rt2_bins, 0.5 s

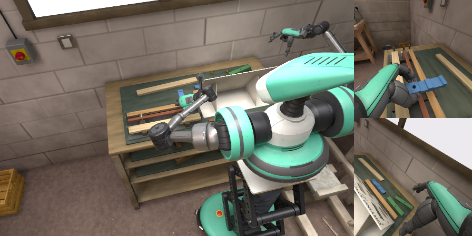R 547 -270 351, 15 27 -95, 89 38 25, 96, tips 15 -12 123, 24 105 124, 6 106 125, -10 40 66, -21 39 60. L 480 275 145, 59 -1 -81, 1 -100 2, 23, tips 14 -27 124, 24 -65 125, 6 -66 125, -10 -43 56, -22 -41 51. Base. Camera -466 490 1141, 64 -12 -76, -23 -97 -4

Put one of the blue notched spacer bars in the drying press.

0 128 128 128 128 128 128 0 128 128 128 128 128 128 128 128 128 128 128 128 128 128 128 128 128 124 129 128 129 232 128 128 128 128 128 128 128 128 128 128 128 128 128 128 128 128 128 128
